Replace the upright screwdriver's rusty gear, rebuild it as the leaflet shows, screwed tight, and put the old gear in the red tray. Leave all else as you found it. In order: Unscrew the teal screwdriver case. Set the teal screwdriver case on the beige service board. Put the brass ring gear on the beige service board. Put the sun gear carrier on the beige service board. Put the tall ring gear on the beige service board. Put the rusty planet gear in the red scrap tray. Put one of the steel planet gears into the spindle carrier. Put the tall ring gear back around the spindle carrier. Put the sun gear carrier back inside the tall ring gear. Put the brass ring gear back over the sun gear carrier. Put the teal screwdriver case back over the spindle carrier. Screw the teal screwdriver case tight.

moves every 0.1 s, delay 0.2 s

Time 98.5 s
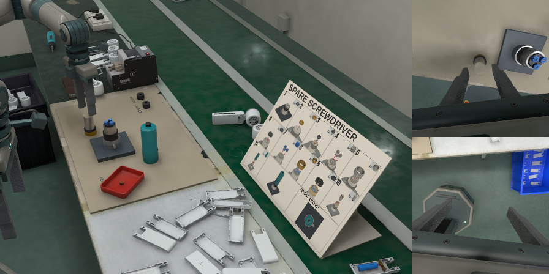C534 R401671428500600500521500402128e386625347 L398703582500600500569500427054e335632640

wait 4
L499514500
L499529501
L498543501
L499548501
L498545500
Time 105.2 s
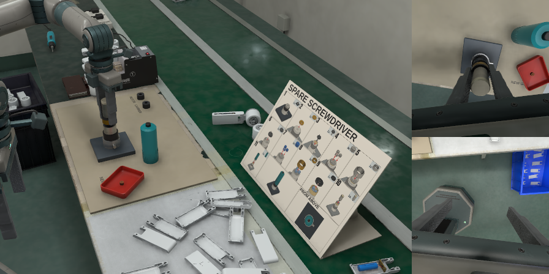C534 R401671427500600500521500402128e386625347 L420699560500600500569500427039e361629622

L499505500
L499504500
hold
hold
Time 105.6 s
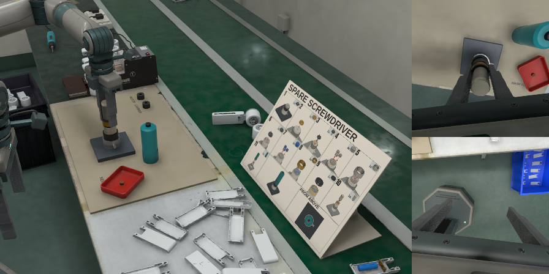C534 R401671427500600500521500402128e386625347 L420701560500600500569500427039e362630622

hold
L499500501500500500523
hold
hold
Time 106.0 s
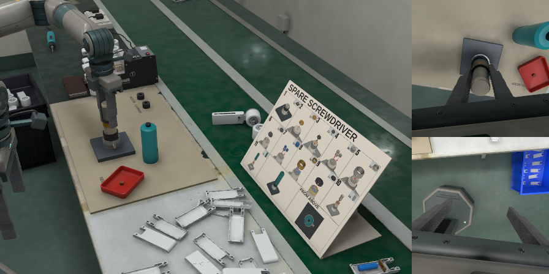C534 R401671427500600500521500402128e386625347 L420701560500600500569500427041e362631622

hold
L499497500
L499483500
L499465500e500480498
